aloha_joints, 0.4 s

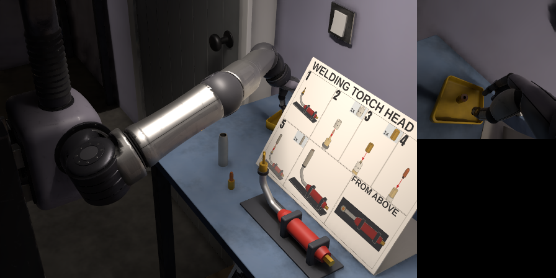R joints 107 0 55 52 90 57 -112, 670 36 74, 0 0 -100, 98 -19 0, 17, tips 13 19 105, 13 60 106, 5 37 62, -8 34 56. Torso joints 766. Base. Camera -160 -968 894, 40 71 -58, 87 -50 -1
[1.872, -0.005, 0.968, 0.907, 1.578, 0.992, -1.952, 0.21, 0.013, 0.019, 0.105, 0.013, 0.060, 0.106, 0.005, 0.037, 0.062, -0.008, 0.034, 0.056, 0.766, 0.000, 0.000, 0.000]

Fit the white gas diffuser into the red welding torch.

[1.875, -0.034, 0.938, 0.884, 1.579, 1.075, -1.809, 0.21, 0.013, 0.018, 0.105, 0.013, 0.060, 0.106, 0.005, 0.037, 0.062, -0.008, 0.034, 0.055, 0.766, 0.000, 0.000, 0.000]
